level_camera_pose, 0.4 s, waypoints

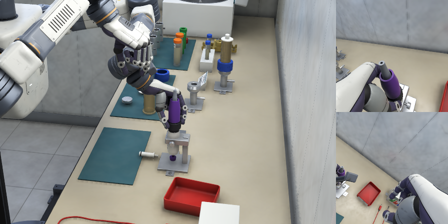R -70 522 1179, 0 100 0, 99 0 -15, 15, tips 15 26 124, 15 68 125, 6 44 74, -10 40 66, -22 39 59. L 34 753 1343, 24 91 -34, -81 0 -58, 32, tips 14 -22 124, 24 -69 126, 6 -70 126, -10 -43 56, -22 -42 51. Camera 897, 1 47 88, 100 -2 0
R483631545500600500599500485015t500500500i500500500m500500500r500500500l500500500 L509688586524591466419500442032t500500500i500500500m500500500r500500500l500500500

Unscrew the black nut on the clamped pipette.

R483630545500600500599500485015l501500500 L508688586531591473435500424017t503472492i498514496m499514495l501501500
